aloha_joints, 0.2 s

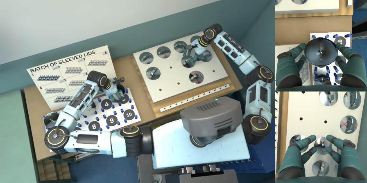R joints 73 33 -72 72 93 -85 13, 555 -129 960, -7 35 -93, 93 37 6, 25, tips 19 -20 131, 19 21 131, -19 21 131, -19 -21 131. L joints 38 89 -49 122 100 -69 41, 380 293 959, 4 -34 -94, -98 -20 3, 73, tips 19 44 131, 19 -45 131, -19 -47 131, -19 47 131. Torso joints 734. Base. Camera -45 227 2057, 36 -3 -93, -10 -100 0
[0.672, 1.552, -0.847, 2.136, 1.743, -1.208, 0.717, 0.66, 0.019, 0.044, 0.131, 0.019, -0.045, 0.131, -0.019, -0.047, 0.131, -0.019, 0.047, 0.131, 1.266, 0.576, -1.250, 1.250, 1.615, -1.479, 0.232, 0.22, 0.019, -0.020, 0.131, 0.019, 0.021, 0.131, -0.019, 0.021, 0.131, -0.019, -0.021, 0.131, 0.734, 0.000, 0.000, 0.000]

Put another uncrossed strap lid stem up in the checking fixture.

[0.644, 1.604, -0.866, 2.167, 1.506, -1.334, 0.812, 0.52, 0.019, 0.035, 0.131, 0.019, -0.032, 0.131, -0.019, -0.032, 0.131, -0.019, 0.034, 0.131, 1.352, 0.448, -1.387, 1.145, 1.407, -1.542, 0.220, 0.22, 0.019, -0.021, 0.130, 0.019, 0.022, 0.131, -0.019, 0.021, 0.131, -0.019, -0.021, 0.131, 0.734, 0.000, 0.000, 0.000]
